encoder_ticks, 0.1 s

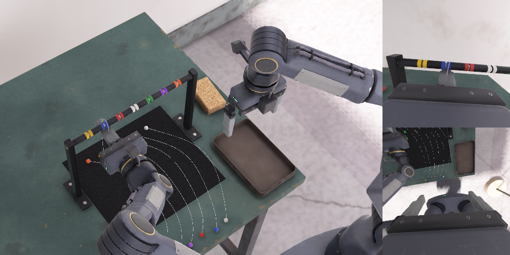R joints -42 29 11 59 -18 108 49, 376 24 430, 0 0 -100, 0 -100 0, 110. L joints 29 44 30 111 -5 -65 -38, 651 249 226, 99 8 6, 8 -100 0, 0. Torso joints 532. Camera -165 626 1549, 43 -35 -83, -55 -83 7
1568,2373,2171,2721,1842,3279,2606,110,2374,2553,2388,3311,1993,1311,1611,0,532

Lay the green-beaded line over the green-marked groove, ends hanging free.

1568,2373,2171,2721,1842,3279,2606,110,2354,2560,2390,3309,2013,1300,1597,0,532
